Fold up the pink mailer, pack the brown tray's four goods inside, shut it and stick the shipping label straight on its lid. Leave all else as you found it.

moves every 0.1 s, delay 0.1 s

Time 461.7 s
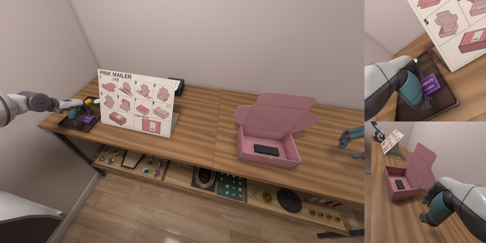C548 R664620323484598511450482585028t521534653i530582655m506582655e654596194 L358652390500600500475500403036t521482654i521406655m509446593e332542268 E514549

Lt500500499i500502500
Lt501497499i501505499m500500499
Lt500493499i501510498m500500496
Lt501490499i502512498
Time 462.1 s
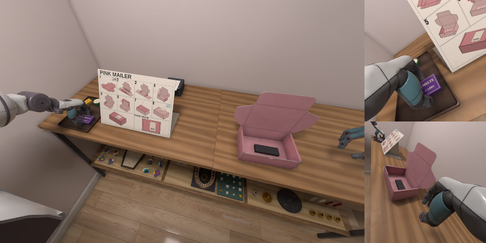C549 R664620322484598511450482585028t521534653i530582655m506582655e654596194 L358652390500600500475500403034t521481653i522408655m509446592e332542268 E514549

Lm500500496
Lt501488499i502512498m500500496
Lm500500496
L500503499i501512498m500500496
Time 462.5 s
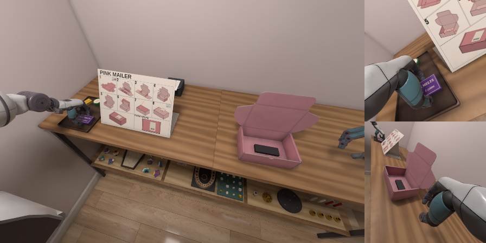C549 R664620322484598511450482585028t521534653i530582655m506582655e654596194 L358652390500600500475500403032t522480653i522410654m509446586e332542268 E514549

L500498499
L500488499m500500496
L503462498500499500500
L508437494500496500500t501487498m500499497
